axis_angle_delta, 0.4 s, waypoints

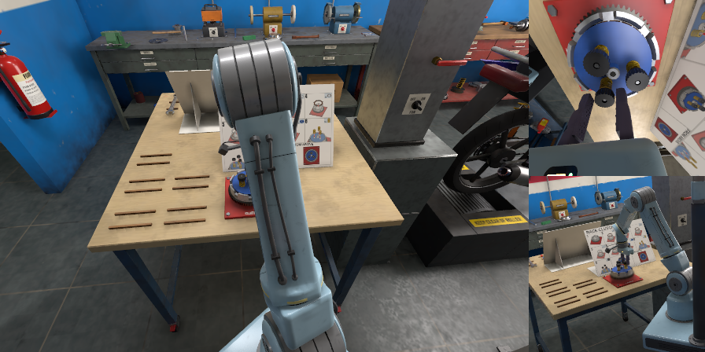R 467 -224 108, 1 -1 -100, 90 -44 1, 35. Head -40 42. Camera 4 131 611, 57 -48 -67, -64 -76 0

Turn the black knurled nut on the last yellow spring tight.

position: -0.1 1.4 0.0; rotation: -0.01 0.01 1.00 53.7
head: 0.2 0.0
